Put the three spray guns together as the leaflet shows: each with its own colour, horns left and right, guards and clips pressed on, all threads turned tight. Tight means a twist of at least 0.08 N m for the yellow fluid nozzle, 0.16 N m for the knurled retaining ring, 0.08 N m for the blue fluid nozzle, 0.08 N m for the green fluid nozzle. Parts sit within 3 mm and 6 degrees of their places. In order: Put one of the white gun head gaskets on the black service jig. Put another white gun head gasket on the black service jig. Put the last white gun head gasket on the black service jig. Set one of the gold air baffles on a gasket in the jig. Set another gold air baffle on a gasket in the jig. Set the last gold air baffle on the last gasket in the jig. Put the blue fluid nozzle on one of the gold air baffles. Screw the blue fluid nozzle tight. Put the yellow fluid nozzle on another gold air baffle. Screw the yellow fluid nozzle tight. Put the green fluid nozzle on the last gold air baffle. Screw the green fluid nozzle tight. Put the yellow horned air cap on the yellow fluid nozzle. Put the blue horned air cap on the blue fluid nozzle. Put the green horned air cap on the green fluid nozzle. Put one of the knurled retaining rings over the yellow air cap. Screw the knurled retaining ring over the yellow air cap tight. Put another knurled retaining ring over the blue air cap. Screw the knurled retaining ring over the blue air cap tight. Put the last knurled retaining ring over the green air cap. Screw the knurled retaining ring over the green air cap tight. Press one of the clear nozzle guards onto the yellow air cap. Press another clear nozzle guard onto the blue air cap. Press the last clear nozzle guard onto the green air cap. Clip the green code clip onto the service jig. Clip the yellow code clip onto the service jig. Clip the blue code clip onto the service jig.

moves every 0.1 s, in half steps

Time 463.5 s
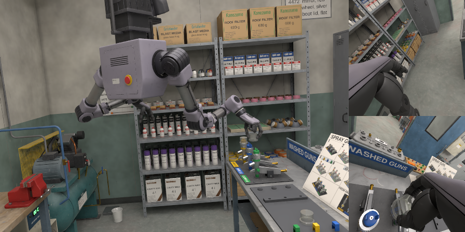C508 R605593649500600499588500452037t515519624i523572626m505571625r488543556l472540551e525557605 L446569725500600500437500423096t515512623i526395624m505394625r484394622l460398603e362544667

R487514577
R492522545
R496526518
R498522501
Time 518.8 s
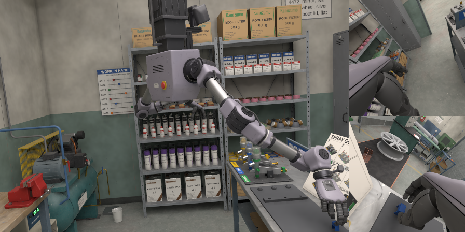C508 R633638486500600500496500400028t516527624i522569625m505570624r489540565l473538559e564551534 L537579766500600500414500448096t515512623i526395624m505394625r484394622l460398603e438553740

R500522500t500510498i500495499m500495499r500500499l500500499
R500518500500500500500t499493502i500502501m500502502r500500501l500500501
hold
hold
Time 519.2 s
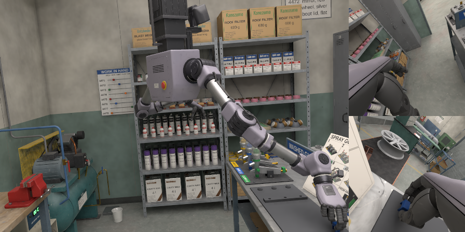C508 R633641486500600500496500400027t515527624i522568625m505569625r489540565l473538559e566554539 L537579766500600500414500448096t515512623i526395624m505394625r484394622l460398603e438553740

Rm500501500
hold
Rt500503500i500498500m500497500
R500500500t500507500i499495500m500495500
Ri499494500m500495500
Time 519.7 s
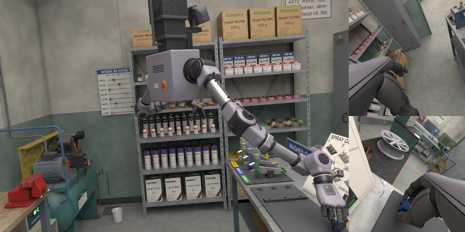C508 R633641486500600500496500400023t515528625i522566626m505566626r489540566l473538560e566554538 L537579766500600500414500448096t515512623i526395624m505394625r484394622l460398603e438553740

Rt500506500i499494500m500494500
Rt500505500i499494500m500495500
Rt500501500i500498500m500499500
Rt502513495i499494497m500495497r500500499l500500499
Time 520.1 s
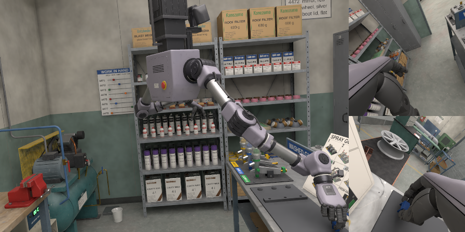C508 R633641486500600500496500400018t515530625i522563626m505564626r489540566l473538560e566554538 L537579766500600500414500448096t515512623i526395624m505394625r484394622l460398603e438553740

Rt503526490i499488495m500489494r500500497l500500497
Rt504534484i499483493m500484492
R500494500t504532486m500485493r500500497
R500486500r500500497l500500498
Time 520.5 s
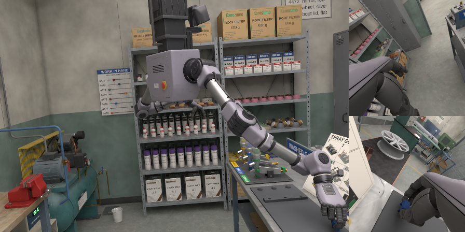C508 R633641487500600500496500400015t514533624i522562625m505563625r489540562l473538557e565554538 L537579766500600500414500448096t515512623i526395624m505394625r484394622l460398603e438553740

R499474498l500500498
R500466503500498500500r500500497l500500498
R502470522500484500500r500501497l500500498
R503480543500472500500
